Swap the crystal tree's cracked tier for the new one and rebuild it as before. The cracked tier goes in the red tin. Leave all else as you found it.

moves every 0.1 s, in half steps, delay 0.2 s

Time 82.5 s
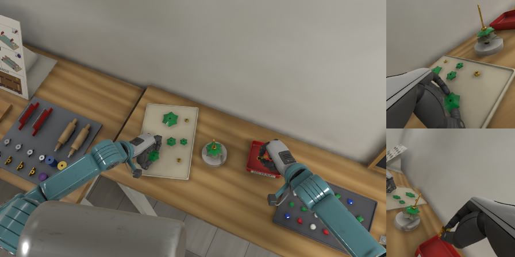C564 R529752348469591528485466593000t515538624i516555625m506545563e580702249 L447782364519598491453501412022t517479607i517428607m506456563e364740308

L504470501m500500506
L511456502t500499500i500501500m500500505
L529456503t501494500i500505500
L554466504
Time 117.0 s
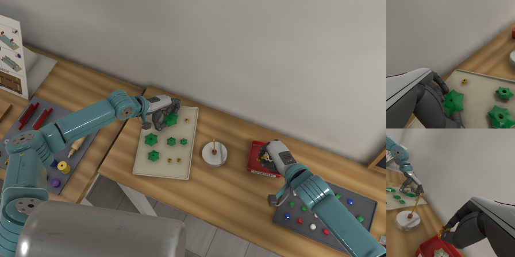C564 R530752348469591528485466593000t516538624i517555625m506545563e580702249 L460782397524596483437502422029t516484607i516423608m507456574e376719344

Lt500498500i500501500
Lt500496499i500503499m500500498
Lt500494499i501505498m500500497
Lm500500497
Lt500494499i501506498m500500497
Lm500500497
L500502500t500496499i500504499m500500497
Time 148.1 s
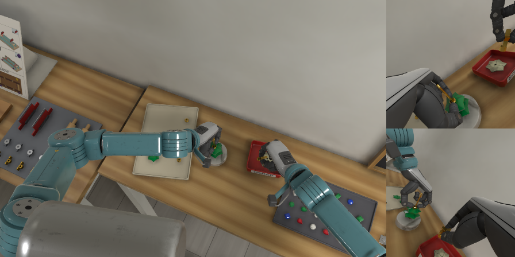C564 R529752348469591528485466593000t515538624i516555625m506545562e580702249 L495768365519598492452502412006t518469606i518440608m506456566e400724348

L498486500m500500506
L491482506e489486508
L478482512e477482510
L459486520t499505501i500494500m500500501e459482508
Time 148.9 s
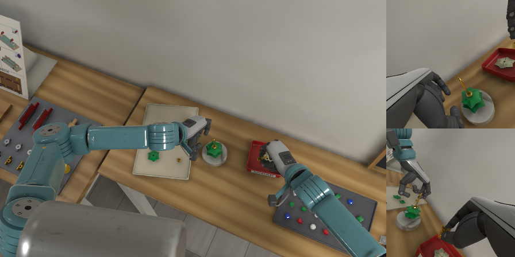C564 R530752348469591528485466593000t515538624i516555625m506545562e580702249 L485764369519598492452502412019t517477607i517429608m506457574e392720350

L398530488
L400532488
L402532488
L412530488
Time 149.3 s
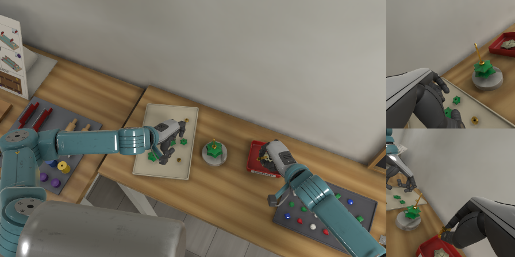C564 R529752348469591528485466593000t515538624i516555625m506545562e580702249 L464769368519598492452502412025t516481607i517425608m506457574e372716345

L427524489
L446518492
L464512494
L481506497
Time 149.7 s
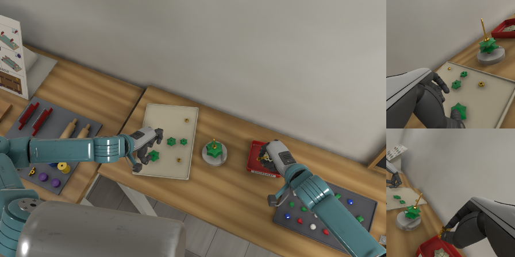C564 R529752348469591528485466593000t515538624i516555625m506545562e580702249 L447775366519598492452502412025t516481607i517425608m506457574e357710338

hold
hold
hold
L506506499
L512514498e511508506
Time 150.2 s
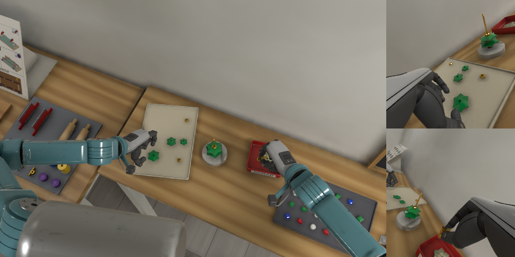C564 R530752348469591528485466593000t515538624i516555625m506545562e580702249 L443776365519598492452502412025t516481607i517425608m506457574e353707336

L514522497
L514524497
L508524497
L504518499t500498500i500503500
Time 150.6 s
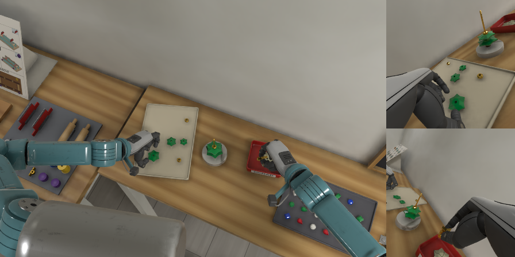C564 R530752348469591528485466593000t515538624i516555625m506545562e580702249 L446779365519598492452502412025t516481607i517425608m506457574e355709336

L500512500t500495500i500505500
L500506500i500505500
Li501505500
Li501505500
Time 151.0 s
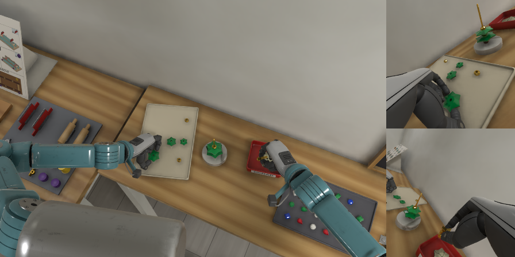C564 R529752348469591528485466593000t515538624i516555625m506545562e580702249 L446782364519598492452502412021t516479607i517428608m506457574e357712336

L500502502i501505500
Lt500501500i500501500
Lt500498499i500502499m500500499
Lt500496499i500503498m500500497
Lt500495498i500505497
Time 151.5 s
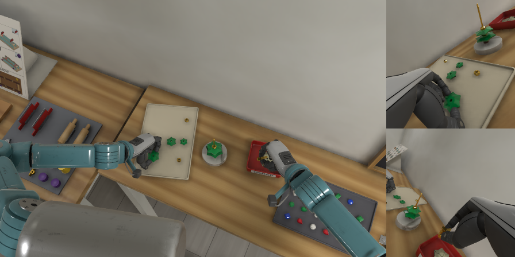C564 R529752348469591528485466593000t515538624i516555625m506545562e580702249 L446782365519598491452502412018t517478607i517433608m506457574e357712336

L500496500m500500497
L500486500t500494498i501506498m500500497
L504468501t500495499m500500497
L509448502m500500497
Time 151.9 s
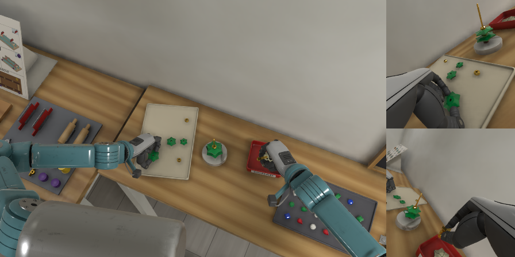C564 R529752348469591528485466593000t515538624i516555625m506545562e580702249 L446782364519598491452502412015t517475606i517433607m506457571e357712336

L527434503i501507498m500500497
L552430507500498500500
L575432511m500500497
L590436514500498500500
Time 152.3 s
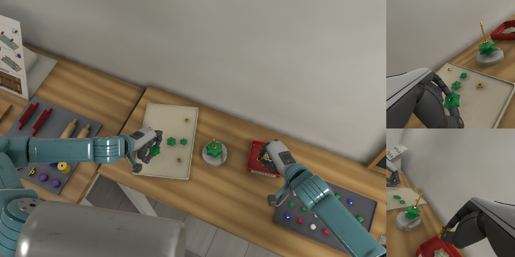C564 R529752348469591528485466593000t515538624i516555625m506545562e580702249 L450771365519598492452502412015t517475607i517433608m506456567e357709338

L596438515500498500500e590516546
L596440515m500499498e596508545
L597446508500498500500e599506539
L598456500t500497499i501505498e603506530
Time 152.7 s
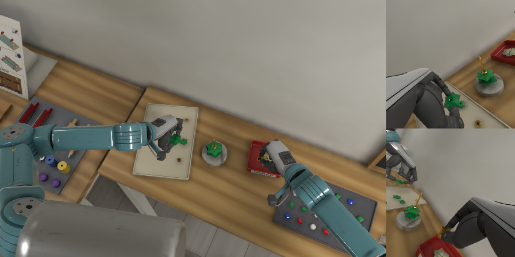C564 R529752348469591528485466593000t515538624i516555625m506545562e580702249 L469758368519598492454502411015t517475607i517433608m506456565e372713346

L592470491t500498499m500500501
L578490482
L557502477m500500503
L537506481
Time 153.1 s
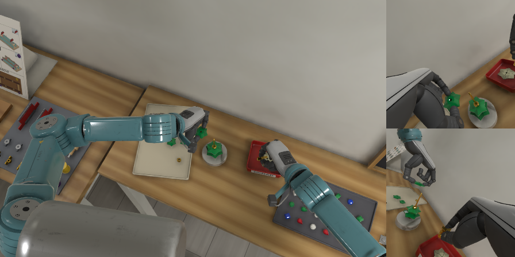C564 R530752348469591528485466593000t515538624i516555625m506545562e580702249 L488750367519598492454501411015t517475607i517433608m506456564e393714353

L521504490
hold
hold
hold
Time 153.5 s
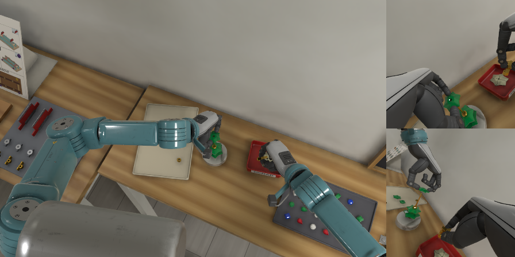C564 R529752348469591528485466593000t515538624i516555625m506545562e580702249 L495750364519598492454502411015t517475607i517433608m506455566e402716352

L500502500502500500500
L500504500504500499500
L500506500504500501500
L498506500506500501500
L498506500504500501500
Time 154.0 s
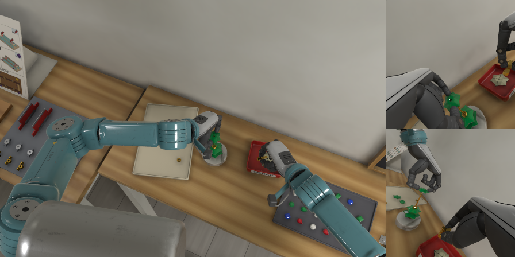C564 R529752348469591528485466593000t515538624i516555625m506545562e580702249 L495751364519598493454503411015t517475607i517433608m506455566e402717352

L500508500504500501500
L500512500
L500518500
L500526500
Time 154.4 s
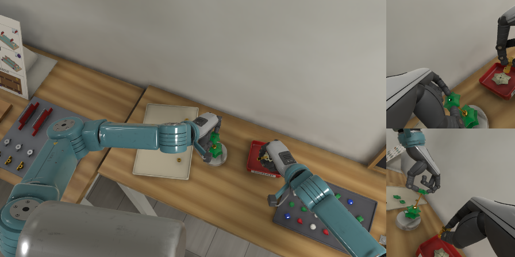C564 R529752348469591528485466593000t515538624i516555625m506545562e580702249 L495752365518598497454506411015t517475607i517433608m506455566e402717352

L500536500
L500546500e497512492
L500548500
L500538500
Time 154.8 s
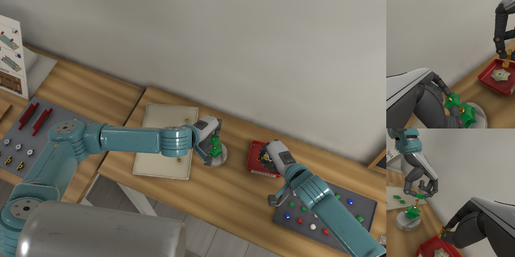C564 R529752348469591528485466593000t515538624i516555625m506545562e580702249 L495758365518598497454506411015t517475607i517433608m506455566e402720350

L500524500t500499499i501504499m500500501
L500510500i500501500m500500501
Rt502508497 L500502500t500501500i500499500m500500499
Lt500502500m500500499
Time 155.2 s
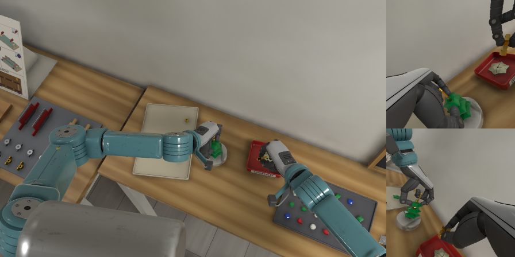C564 R529752348469591528485466593000t515538624i516555625m506545562e580702249 L495766365518598497454506411015t517475607i517433608m506455566e401722349

Lt500503500i500498499
Lt500503500i500498499
Lt499505500i499494500m500500502
Lt499503500i499495500m500501505
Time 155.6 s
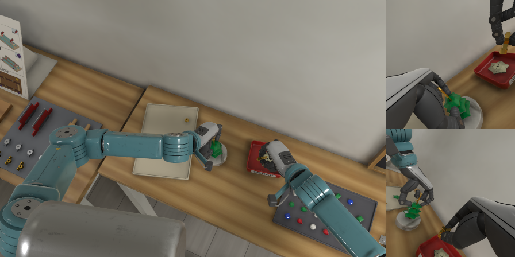C564 R529752348469591528485466593000t516537624i516555625m506545562e580702249 L495766365518598497454506411018t517477607i517432608m506455566e401722349

L500498500m500500506
L498492500m500501505
L496484503m500500504
L483480509t500499500
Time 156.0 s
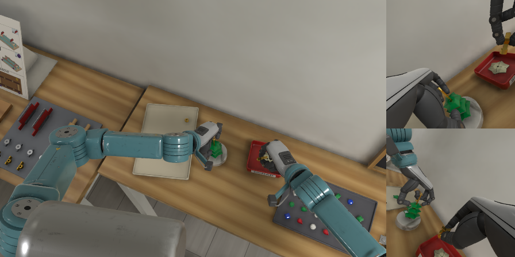C564 R529752348469591528485466593000t516537624i516554625m506545562e580702249 L495766365518598497454506411024t516481607i516426608m506456570e401722349

L467482518t500498500i500503500
L449492532t501496500i501505500
L437502546t501492500i501505500
L438520562498500500500t501494500i501505500e440478503
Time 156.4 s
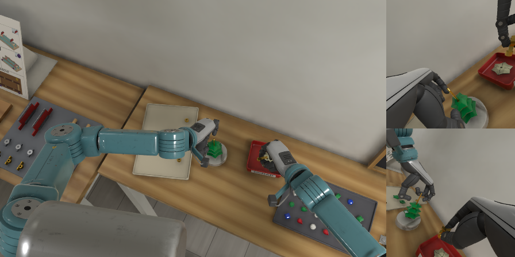C564 R530752348469591528485466593000t516537624i516554625m506545562e580702249 L492762366518598497454506411024t516480607i516426608m506456574e398720350

L447536575496502499500t500498500i500505500
L452546582494502499500t500500499
L454548582494502499500t500499500
L460542570496502499500t500498500
